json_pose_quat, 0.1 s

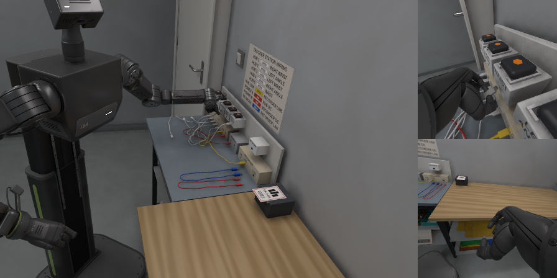R 270 -316 181, -13 51 -85, 97 26 0, 14, tips 14 20 90, 14 58 91, 6 36 62, -8 34 55, -18 33 50. L 265 779 110, 40 35 -85, 72 -70 5, 2, tips 16 -28 90, 16 -48 92, 5 -38 52, -8 -37 46, -18 -36 42. Base. Camera 802 -714 843, -31 81 -49, 91 41 10
{"right": {"position": [0.270, -0.316, 0.181], "rotation": [0.218, -0.586, -0.762, -0.169], "gripper": 0.014, "thumb": [0.014, 0.020, 0.090], "index": [0.014, 0.058, 0.091], "middle": [0.006, 0.036, 0.062], "ring": [-0.008, 0.034, 0.055], "little": [-0.018, 0.033, 0.050]}, "left": {"position": [0.265, 0.779, 0.110], "rotation": [0.084, -0.884, -0.380, -0.260], "gripper": 0.002, "thumb": [0.016, -0.028, 0.090], "index": [0.016, -0.048, 0.092], "middle": [0.005, -0.038, 0.052], "ring": [-0.008, -0.037, 0.046], "little": [-0.018, -0.036, 0.042]}, "base": [0.000, 0.000, 0.000]}

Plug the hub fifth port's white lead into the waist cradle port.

{"right": {"rotation": [0.218, -0.585, -0.762, -0.169], "middle": [0.006, 0.036, 0.061]}, "left": {"position": [0.264, 0.778, 0.111], "gripper": 0.000, "thumb": [0.018, -0.041, 0.083], "index": [0.017, -0.037, 0.086], "middle": [0.005, -0.039, 0.052], "ring": [-0.009, -0.037, 0.047], "little": [-0.019, -0.036, 0.042]}}
